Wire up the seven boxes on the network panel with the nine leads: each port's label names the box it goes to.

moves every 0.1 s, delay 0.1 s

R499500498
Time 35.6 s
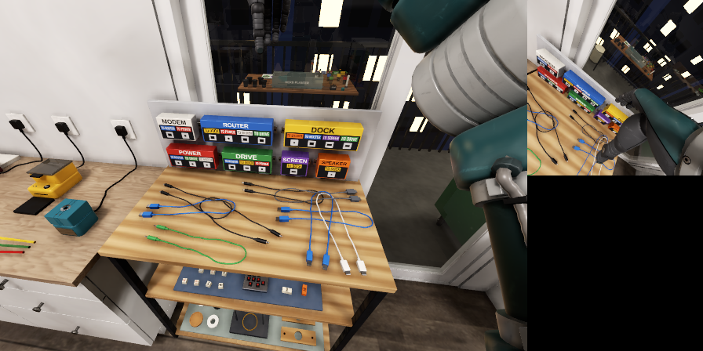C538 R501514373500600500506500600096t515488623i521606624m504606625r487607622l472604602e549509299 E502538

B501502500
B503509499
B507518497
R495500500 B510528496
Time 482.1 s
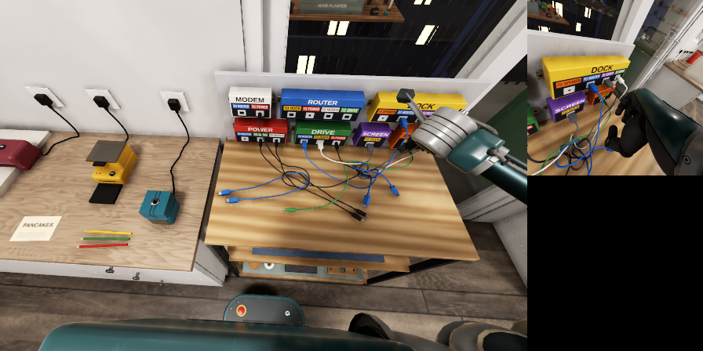C557 R602616348497596528587489548011t518528606i517566608m506543574r490540566l478539559e621568249 E503557

R495502492493482502500
R495502492493483501500
R495502492493483500500
R494503492493482500500
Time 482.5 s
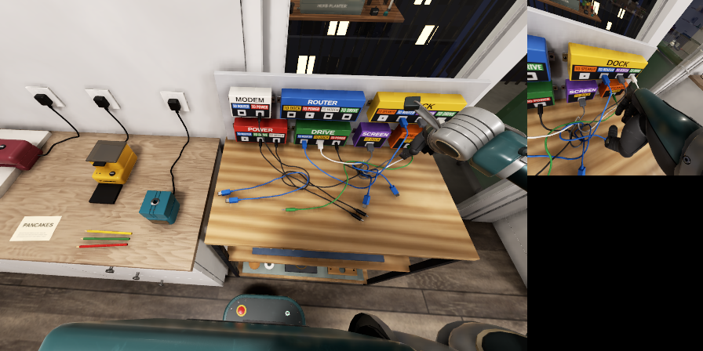C557 R599617344488598514569498573011t518528606i517566608m506543574r490540566l478539559e622563243 E503557

R494503492493482500500
R493503492493483499500
R493504493493483498500
R493504493493482498500
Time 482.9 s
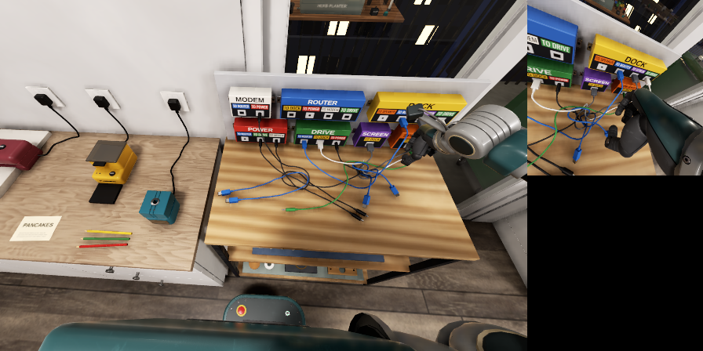C557 R597618341487599501550506586011t518528606i517566608m506543574r490540566l478539559e623562242 E503557

R493505492494482498500
R493505492494482497500
R493506493494483496500
R492506493494483496500
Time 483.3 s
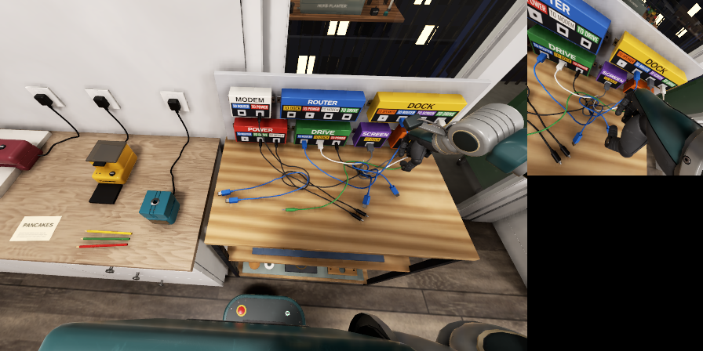C557 R595621337493599487523515596011t518528606i517566608m506543574r490540566l478539559e622562243 E503557

R492506493495482495500
R492506493495482495500
R492507493495482495500
R492508494496483494500
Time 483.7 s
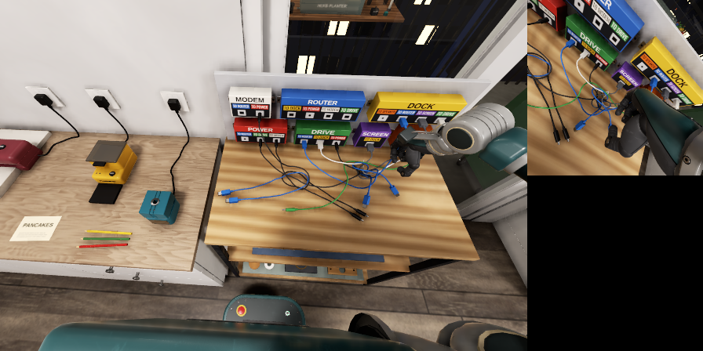C557 R592624334505597478498522597011t518528606i517566608m506543574r490540566l478539559e622564245 E503557

R492508494497483494500e499501505
R492508494497482494500
R492508494498482493500
R492510494498483493500
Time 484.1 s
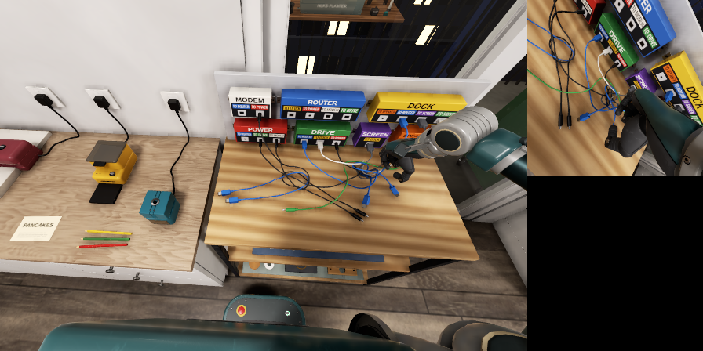C557 R590628332520595476474528592011t518528606i517566608m506543574r490540566l478539559e621566248 E503557

R492510495498483493500
R493510496499483493500
R493510496500482493500
R493511496501482493500
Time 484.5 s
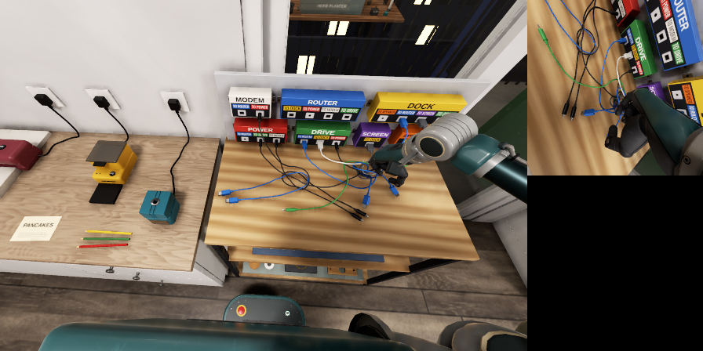C557 R588632331534592480457534584011t518528606i517566608m506543574r490540566l478539559e621568249 E503557

R494511496502483493500
R495511496502483493500
R495512497502483494500
R495513498503483494500
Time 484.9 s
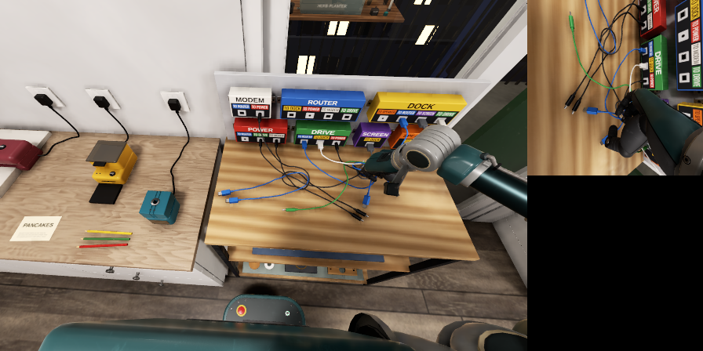C557 R586638330548587495438539569011t518528606i517566608m506543574r490540566l478539559e620570250 E503557

R495516500503486495500
R495520502502489497500
R496520504502494498500
R498517505501498499500
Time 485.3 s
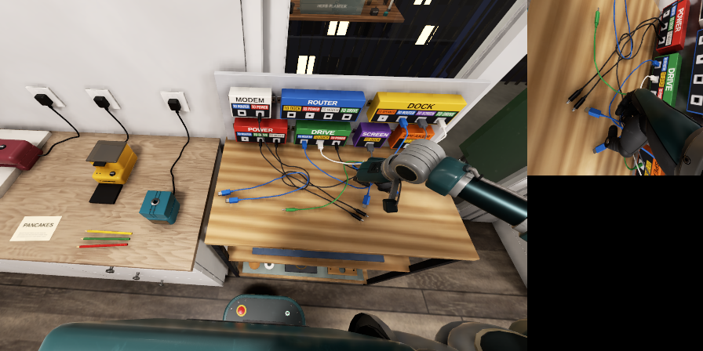C557 R584645331554584507429541557011t518528606i517566608m506543574r490540566l478539559e619573251 E503557

R499513505
R499508503
R499504501
R498502500
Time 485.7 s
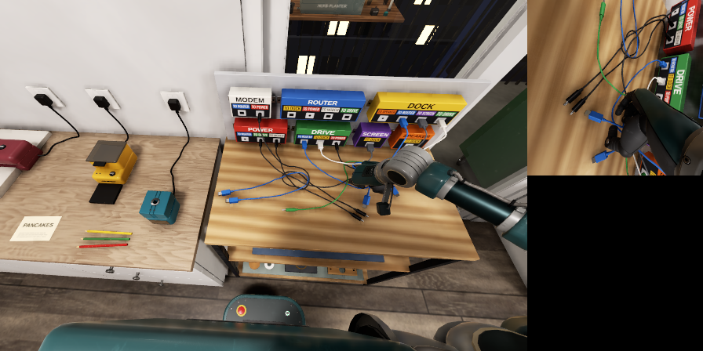C557 R584650333554584508428541557011t518528606i517566608m506543574r490540566l478539559e618575252 E503557

hold
hold
hold
R499500499
R499502498
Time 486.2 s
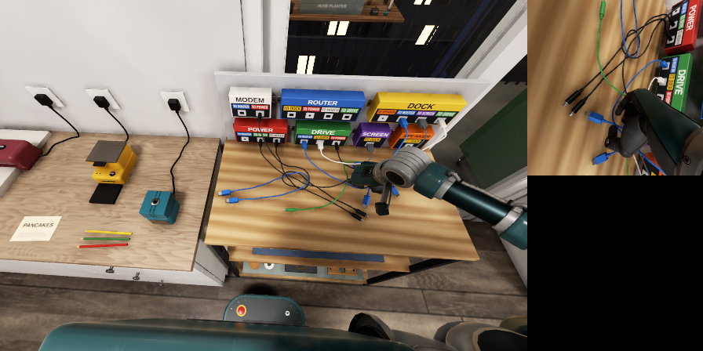C557 R584651333554584508428541557011t518528606i517566608m506543574r490540566l478539559e618576252 E503557

R499504498
R500504498499500501500
R500504499
R500504499
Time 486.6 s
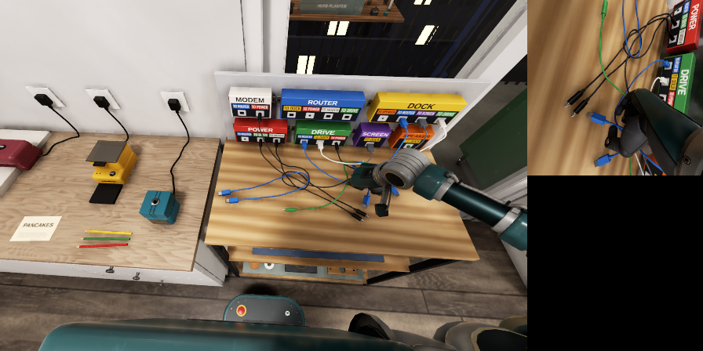C557 R584653333553584507428541556011t518528606i517566608m506543574r490540566l478539559e618576252 E503557

R499504499
R500504499
R500504499499500500500
R500503499
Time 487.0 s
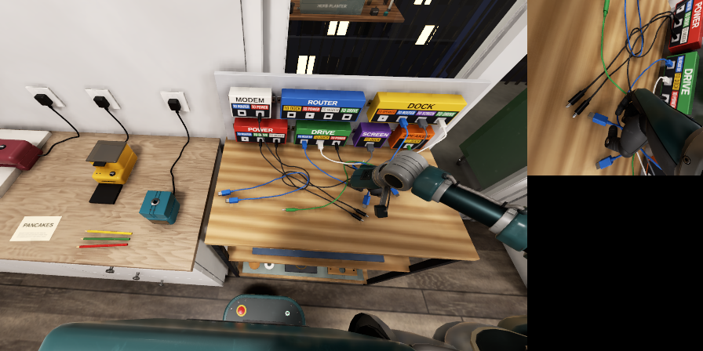C557 R585655333553584507428541556011t518528606i517566608m506543574r490540566l478539559e618577253 E503557

R500503499499501500500
R501504499
R501504500
R501503500500500501500
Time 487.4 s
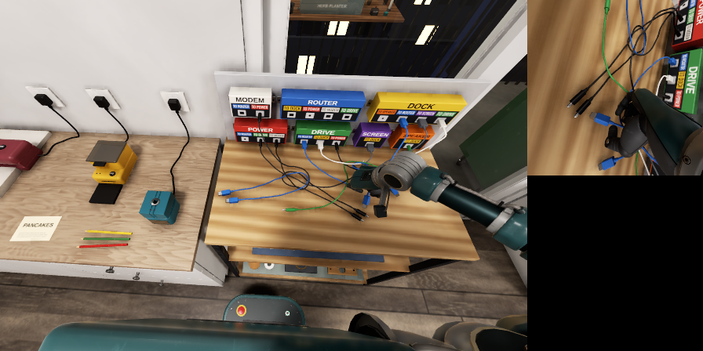C557 R586657333553585505428541556011t518528606i517566608m506543574r490540566l478539559e617578253 E503557

R501503500
R502503500
R502503501
R502503501
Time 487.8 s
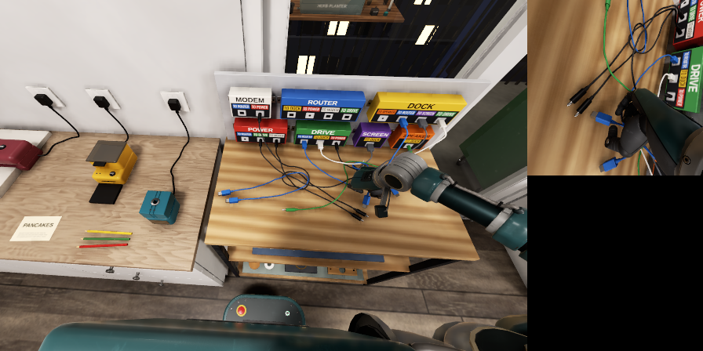C557 R587659333552585505428541556011t518528606i517566608m506543574r490540566l478539559e617578253 E503557

R501502500
hold
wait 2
R499500500t500505500i501495500
R500501500
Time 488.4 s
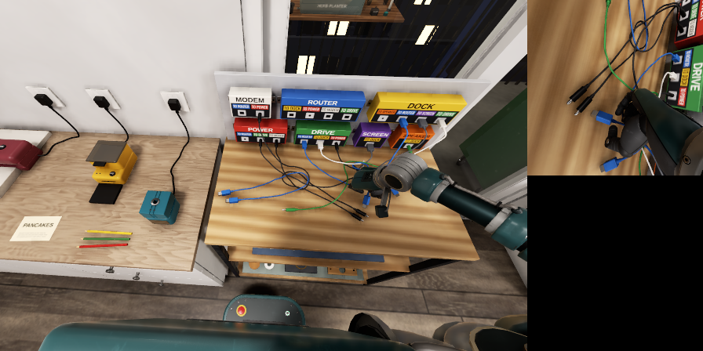C557 R587659334552585505428541556011t518529606i518565608m506543574r490540566l478539559e617578253 E503557

Ri500495500
Ri500495500
Rt500501500i500495500
Rt500502500i501495500
